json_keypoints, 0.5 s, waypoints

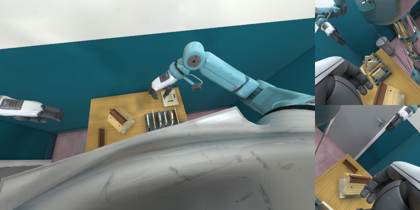R 319 -110 403, 0 0 -100, 14 99 0, 21, tips 15 29 124, 21 65 125, 4 65 125. L 328 338 433, 0 0 -100, 10 99 0, 38, tips 15 -20 124, 21 -73 125, 4 -73 125. Base. Camera 71 -18 848, 42 -13 -90, -29 -96 0
{"right": {"points": [318.6, -109.7, 523.1, 315.9, -130.3, 403.1, 321.5, -89.2, 403.1], "thumb": [15.4, 28.7, 124.2], "index": [21.1, 65.0, 125.3], "middle": [4.1, 65.2, 125.1]}, "left": {"points": [327.7, 338.7, 552.6, 330.5, 367.2, 432.5, 324.5, 309.7, 432.6], "thumb": [15.3, -20.3, 124.3], "index": [21.1, -73.1, 125.4], "middle": [4.2, -73.1, 125.2]}, "base": [0.0, 0.0, 0.000]}

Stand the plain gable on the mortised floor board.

{"right": {"points": [318.7, -109.7, 390.7, 315.9, -130.6, 270.8, 321.5, -89.2, 270.7], "thumb": [15.5, 28.4, 124.2], "index": [21.1, 65.3, 125.3], "middle": [4.2, 65.9, 125.3]}, "left": {"points": [328.1, 338.6, 421.3, 331.2, 367.2, 301.3, 325.2, 309.5, 301.4], "thumb": [15.3, -20.2, 124.3], "index": [21.1, -73.8, 125.5], "middle": [4.2, -73.1, 125.4]}}
